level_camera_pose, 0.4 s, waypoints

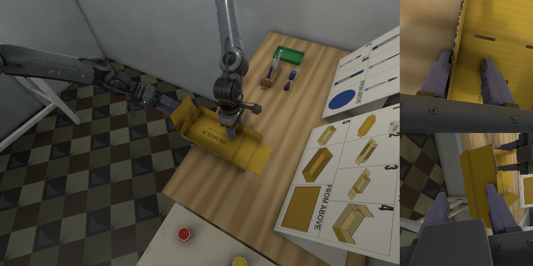R -126 579 490, 84 53 -11, 48 -83 -29, 52. L 114 628 408, 22 97 -10, -51 3 -86, 43. Base. Camera 1445, -3 84 54, 100 4 0
R468645373584553489548417471052 L528657352522597490449503414043 B500500500

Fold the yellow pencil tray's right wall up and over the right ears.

R481642365583555490550419470052 L528659353523597491449504414043
